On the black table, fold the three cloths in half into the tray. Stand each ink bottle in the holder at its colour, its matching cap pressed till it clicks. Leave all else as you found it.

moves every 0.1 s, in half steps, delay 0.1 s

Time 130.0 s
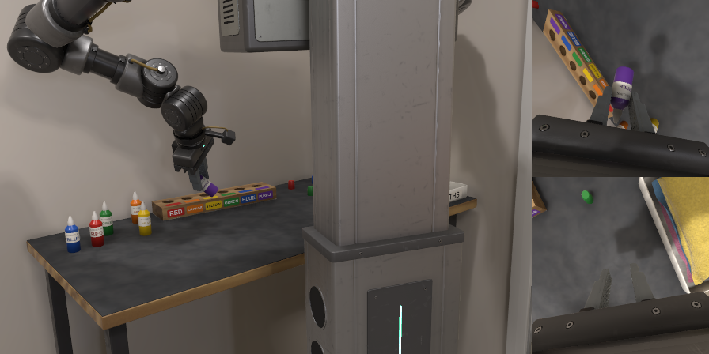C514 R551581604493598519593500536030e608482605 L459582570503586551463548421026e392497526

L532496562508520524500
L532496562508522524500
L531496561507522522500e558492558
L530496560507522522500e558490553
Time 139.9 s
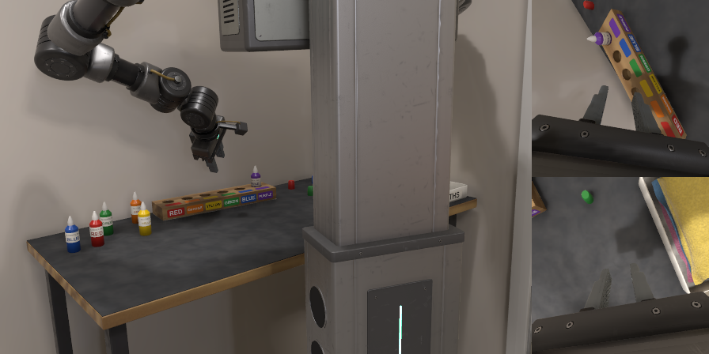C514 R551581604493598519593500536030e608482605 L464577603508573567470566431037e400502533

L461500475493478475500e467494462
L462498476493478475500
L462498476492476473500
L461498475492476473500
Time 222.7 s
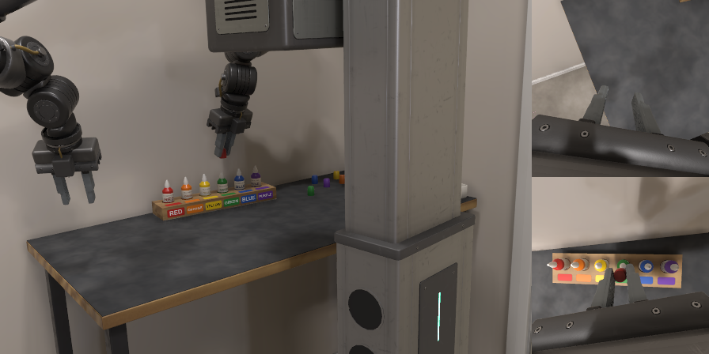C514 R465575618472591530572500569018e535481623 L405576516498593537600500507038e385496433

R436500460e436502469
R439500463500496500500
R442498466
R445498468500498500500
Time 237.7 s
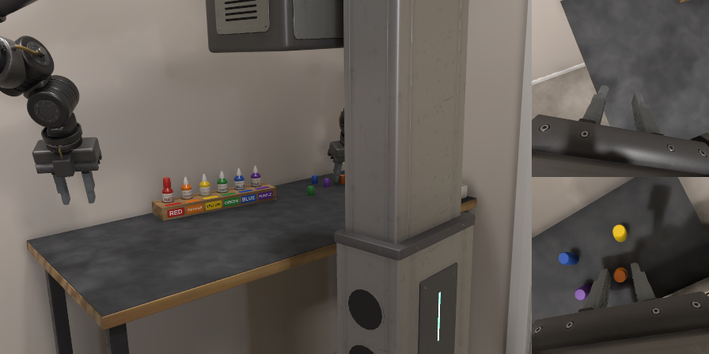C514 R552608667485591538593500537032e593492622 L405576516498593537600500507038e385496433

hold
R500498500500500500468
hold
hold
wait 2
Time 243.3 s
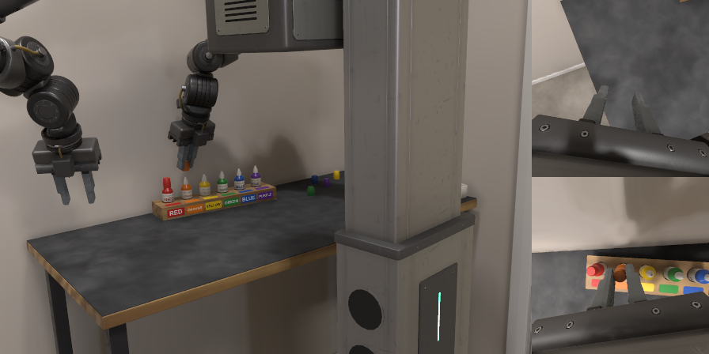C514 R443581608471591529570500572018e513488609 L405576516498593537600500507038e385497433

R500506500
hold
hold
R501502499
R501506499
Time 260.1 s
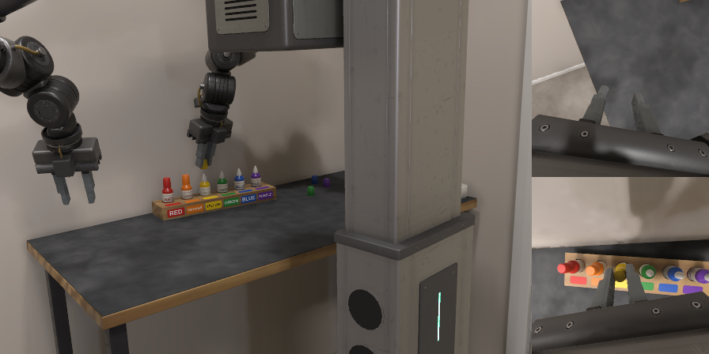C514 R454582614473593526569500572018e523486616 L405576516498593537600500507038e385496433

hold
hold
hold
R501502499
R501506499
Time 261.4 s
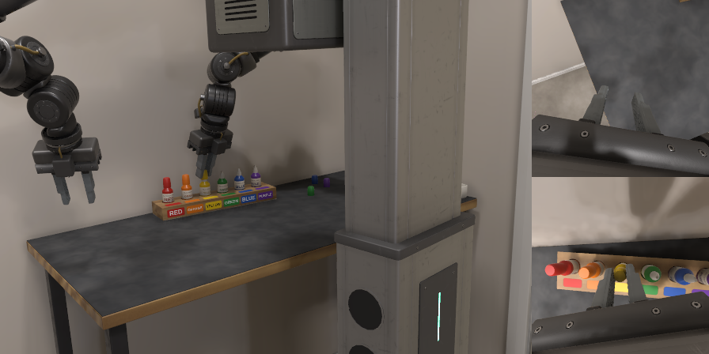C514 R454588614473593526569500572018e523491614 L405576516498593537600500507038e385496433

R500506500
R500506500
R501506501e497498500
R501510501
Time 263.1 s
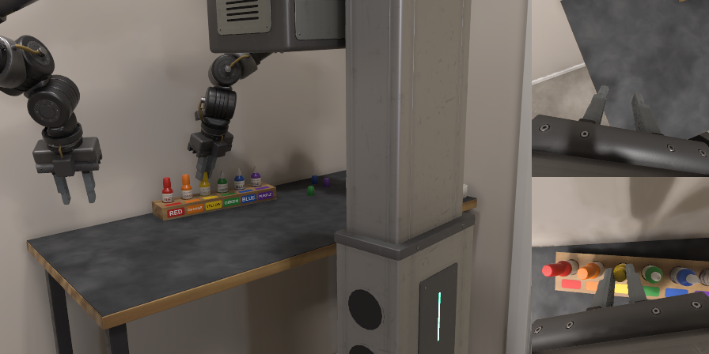C514 R454590614472592527569500572018e522492614 L405576515497593537600500507038e385497433

R500520503
R501512501
R501504501
R503496500
R501494499
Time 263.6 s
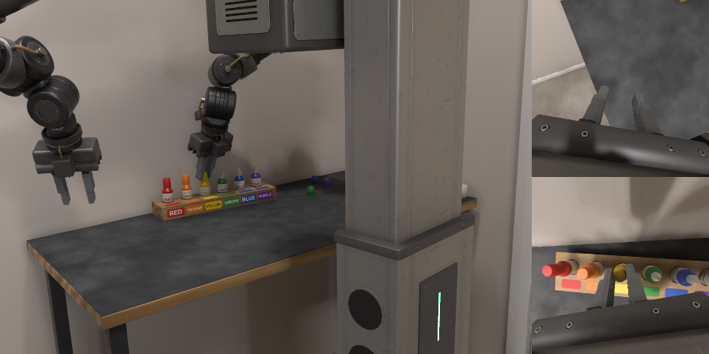C514 R454590614472592527569500572018e523491614 L405576516498593537600500507038e385497433

R501492499
hold
hold
hold
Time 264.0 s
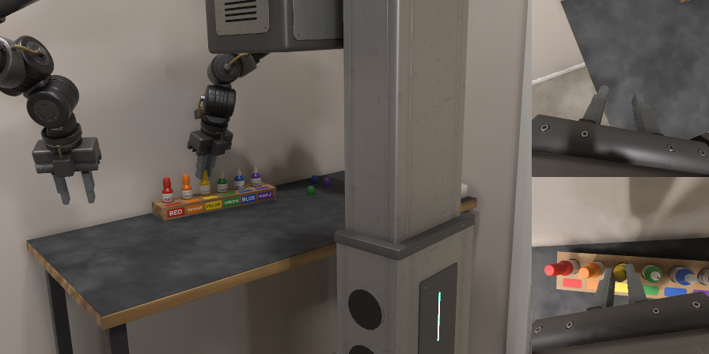C514 R454588614473592526569500572018e523491614 L405576516498593537600500507038e385497433

R501504501
R501508501500500500514
hold
R501502499
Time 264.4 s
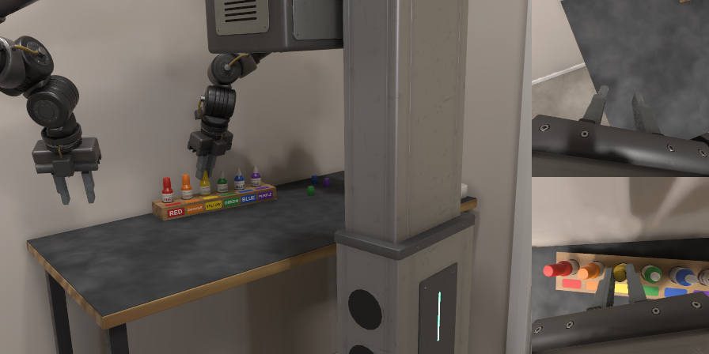C514 R454589614473593526569500572023e523491614 L405576516498593537600500507038e385497433

hold
hold
hold
hold
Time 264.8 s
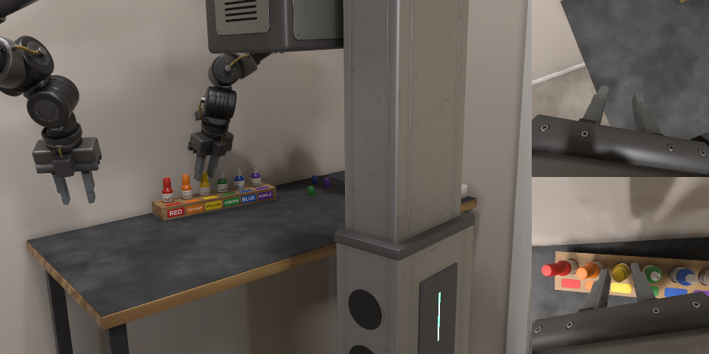C514 R454590614473593526569500572032e523492614 L405576516498593537600500507038e385497433

R503492497
R504484496
R507476495e503480508
R508474494
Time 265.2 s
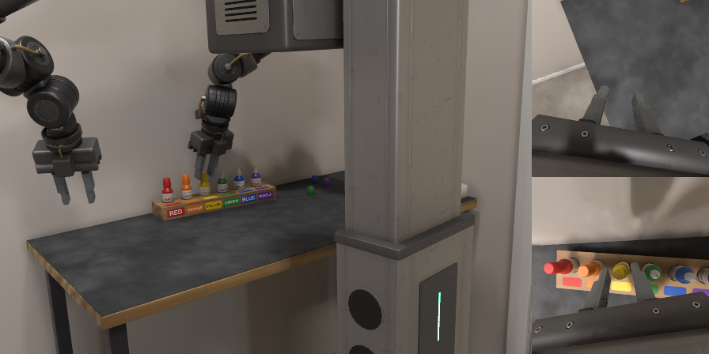C514 R455588613473593526569500572032e523491615 L405576516498593537600500507038e385497433

R510468492
R511466488
R517468491
R522474493
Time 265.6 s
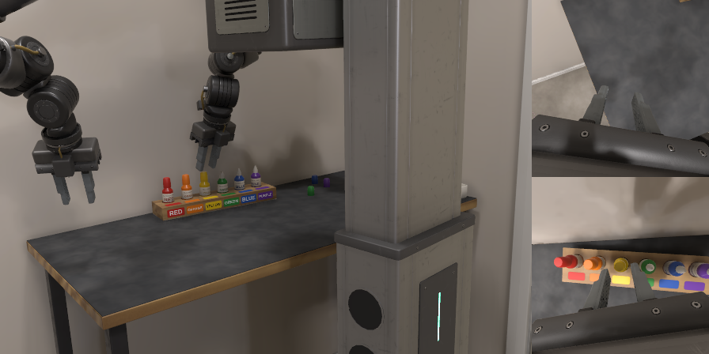C514 R456582612472592526569500572032e525486617 L405576516498593537600500507038e385496433

R535480500
R548482506500502500500
R557488512499504499500e544484524
R562492516e546482523
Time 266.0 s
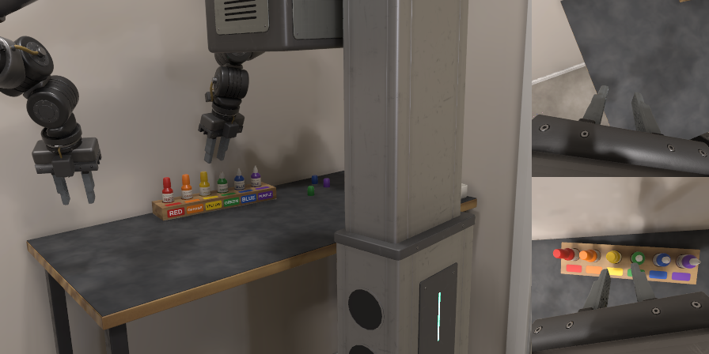C514 R463577611473592526569500572032e531484620 L405576516498593537600500507038e385496433

R562496516500504500500e552494520
R562500516500504500500e556498519
R564502516500504500500e557498517
R565502518500504500500
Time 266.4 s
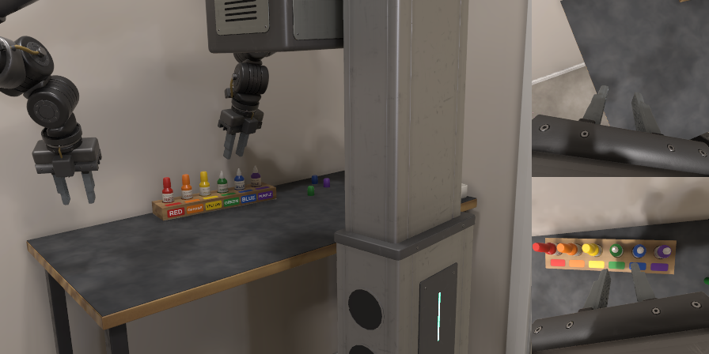C514 R476576615474593527571500570032e541482625 L405576516498593537600500507038e385496433

R566502520500504500500
R569504522500506500500
R570506524499506499500
R568506524499506499500e565492508
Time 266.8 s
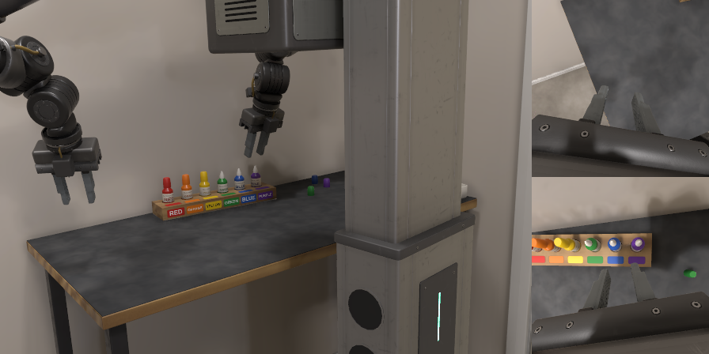C514 R490576619474593528574500568032e555481628 L405576516498593537600500507038e385497433

R568504524500504500500
R565506524500504500500
R563508523500506500500
R558508523500506500500
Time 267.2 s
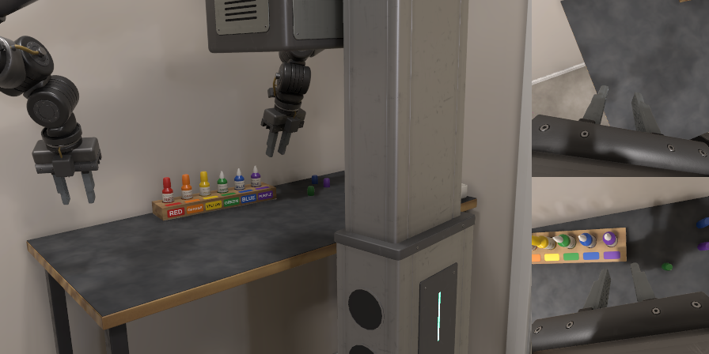C514 R504577623476593528576500565032e569480629 L405576516498593537600500507038e385496433

R553510522500506500500
R549514520500504500500
R548524519500504500500e541500494
R545536519500504500500e534506493
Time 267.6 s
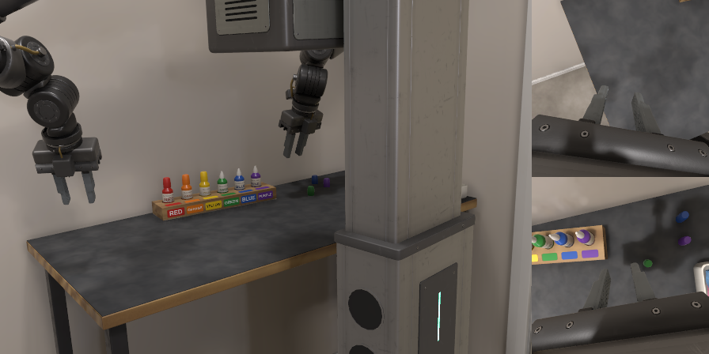C514 R515580628477593529579500562032e582481628 L405576516498593537600500507038e385496433

R540546518500504500500e528518490
R535550515
R529550516500502500500
R521546516
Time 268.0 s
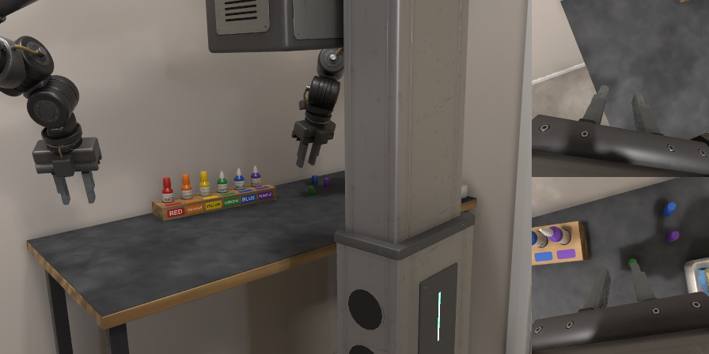C514 R524588632478593530580500560032e588483626 L405576516498593537600500507038e385496433

R512544514
R505542513
R500542511
R498538509
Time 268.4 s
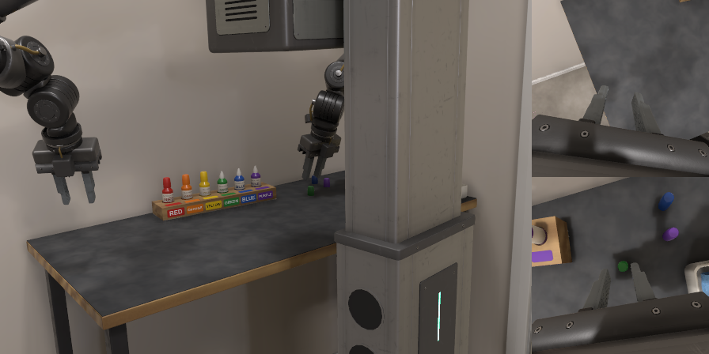C514 R527598635478593530580500559032e588489625 L405576516498593537600500507038e385496433

R497534503
R497528503e482514499
R497524503
R497520503
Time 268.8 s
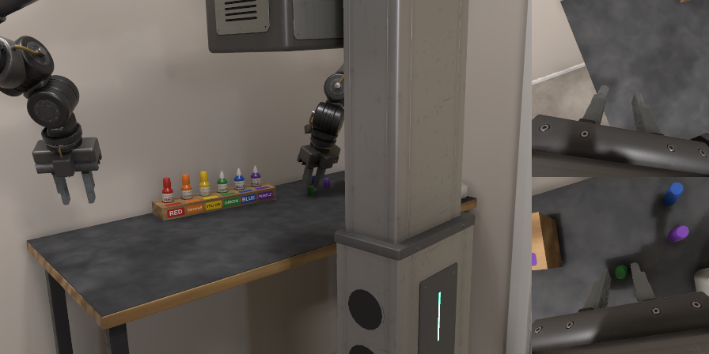C514 R527605636478593530580500559032e585493624 L405576516498593537600500507038e385497433

R500512500
hold
hold
R500500500500500500468
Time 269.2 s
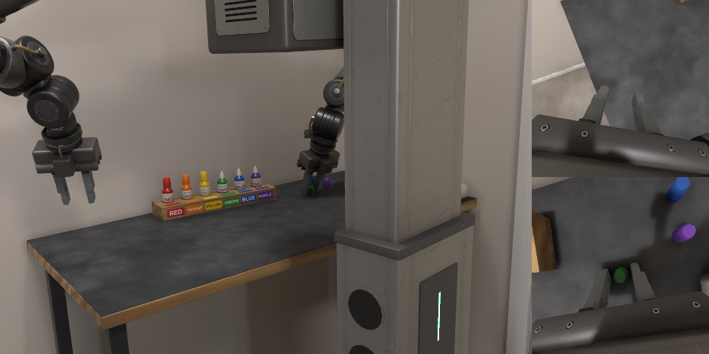C514 R526608636478593530580500559032e583495624 L405576516498593537600500507038e385497433

R500500500
hold
hold
hold
hold
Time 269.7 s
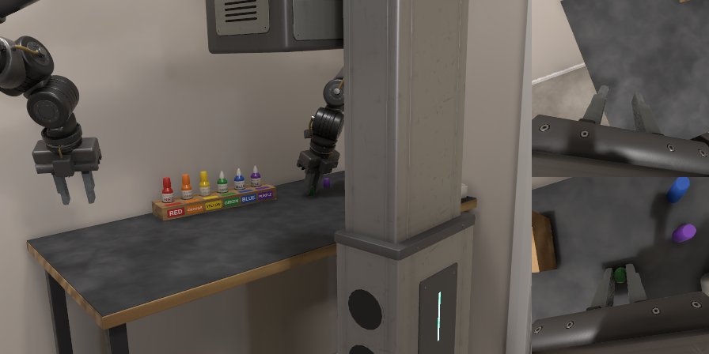C514 R526608636478593530580500559018e583495624 L405576516498593537600500507038e385497433

hold
hold
R500488500
R500474500
R500464500
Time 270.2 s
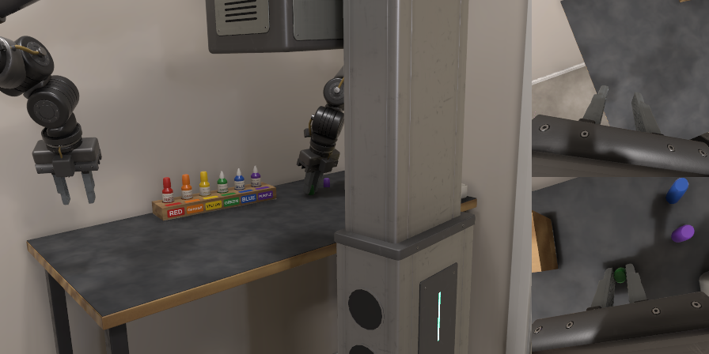C514 R526607636478593530580500559018e583494624 L405576516498593537600500507038e385497433

R499462499
R496458499
R493454499
R487450496500498500500e500468508
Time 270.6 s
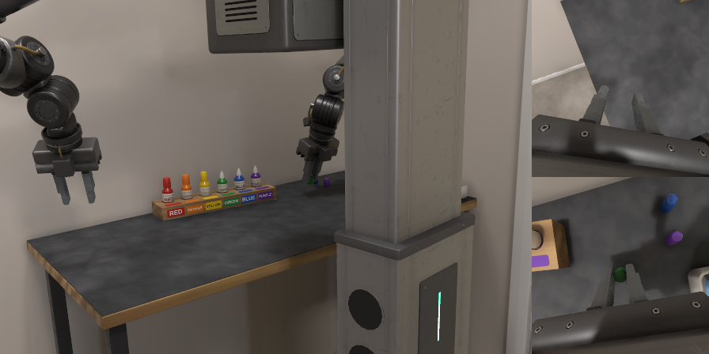C514 R526598636478593530580500559018e586490625 L405576516498593537600500507038e385497433

R478448494
R470446491500498500500
R463446490500498500500
R457450491501496499500
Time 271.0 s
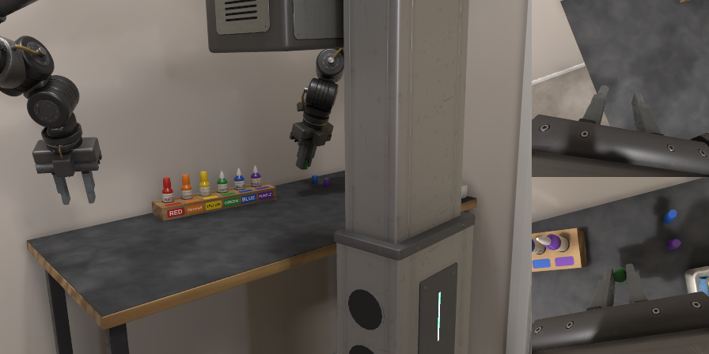C514 R521587635477593530580500561018e586483626 L405576516498593537600500507038e385496433

R450454489500494500500
R444464484499494499500
R440470483499494499500
R434482483500494500500e435494506
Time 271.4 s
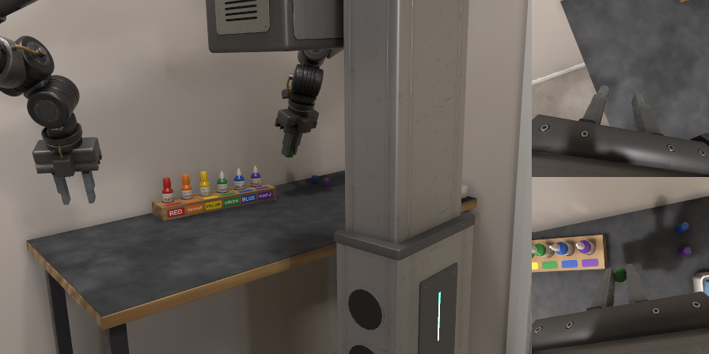C514 R510579632476593528577500564018e579480628 L405576516498593537600500507038e385496433

R433492482500494500500e434496504
R430496482500494500500e429500500
R433496482500494500500
R433498482500492500500
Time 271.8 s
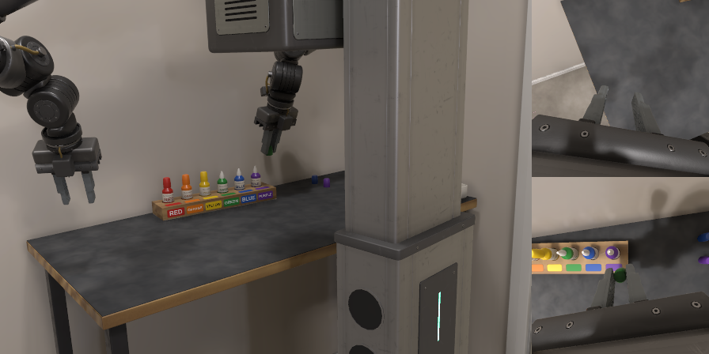C514 R496577629475593527574500567018e565479629 L405576516498593537600500507038e385496433

R433498482
R433498482500494500500
R435498482500494500500
R438500484e440504486
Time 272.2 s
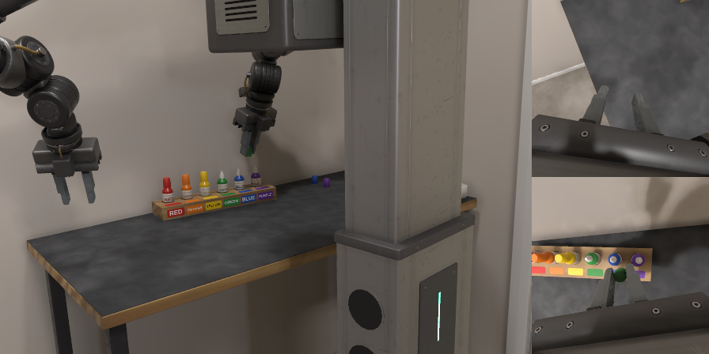C514 R482576625474593526571500570018e552481628 L405576516498593537600500507038e385496433

R441502484501498501500e441502484
R446506485501496501500
R450510487
R466516490
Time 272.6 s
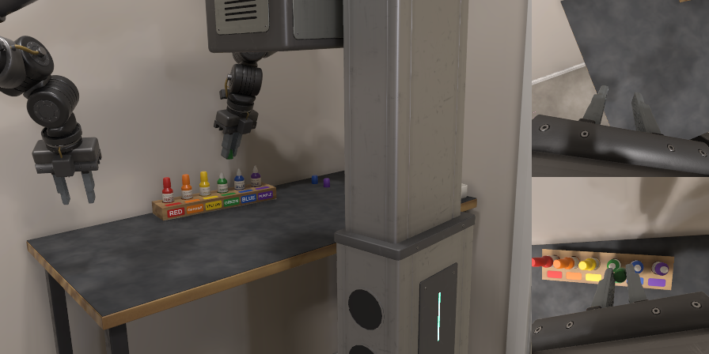C514 R470577622473593526569500572018e540482624 L405576516498593537600500507038e385496433

R478520494500500500500
R489526498
R494528500
R500520500
